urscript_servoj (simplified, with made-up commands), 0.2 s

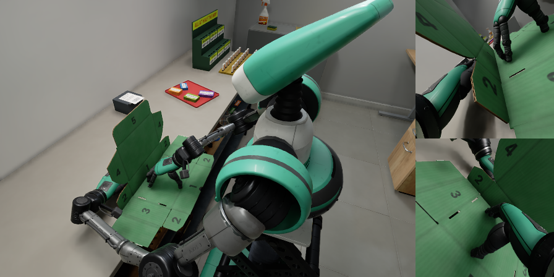R joints 44 24 -69 120 13 -86 56, 394 44 865, 4 -1 -100, 94 34 3, 96, tips 16 -11 122, 21 106 124, 4 105 126, -13 107 122, -28 104 102. L joints 39 29 -30 68 103 -71 -83, 537 111 842, 7 -48 -88, -11 87 -48, 28, tips 53 -106 72, 27 -144 97, 4 -153 102, -18 -145 98, -40 -121 88. Torso joints 274. Base. Camera 27 545 1594, 28 -72 -63, -92 -39 3
right: servoj([0.7606, 0.4231, -1.2042, 2.0903, 0.2267, -1.5036, 0.9695])
right: rq_move(0)
right: set_thumb([0.016, -0.011, 0.122])
right: set_index([0.021, 0.106, 0.124])
right: set_middle([0.004, 0.105, 0.126])
right: set_ring([-0.013, 0.107, 0.122])
right: set_little([-0.028, 0.104, 0.102])
left: servoj([0.6805, 0.5052, -0.5153, 1.1828, 1.8036, -1.2449, -1.4402])
left: rq_move(181)
left: set_thumb([0.053, -0.106, 0.072])
left: set_index([0.027, -0.144, 0.097])
left: set_middle([0.004, -0.153, 0.102])
left: set_ring([-0.018, -0.145, 0.098])
left: set_little([-0.040, -0.121, 0.088])
set_torso([0.274])
set_base([0.000, 0.000, 0.0000])

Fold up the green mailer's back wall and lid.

right: servoj([0.7518, 0.4286, -1.2132, 2.0740, 0.2245, -1.4839, 0.9673])
right: set_thumb([0.016, -0.008, 0.122])
right: set_middle([0.006, 0.108, 0.127])
left: servoj([0.7600, 0.4425, -0.5247, 1.0151, 1.7876, -1.2595, -1.5079])
left: rq_move(175)
left: set_thumb([0.061, -0.103, 0.072])
left: set_middle([0.004, -0.154, 0.102])
left: set_ring([-0.018, -0.144, 0.098])
left: set_little([-0.040, -0.123, 0.085])
set_base([0.000, 0.000, 0.0005])
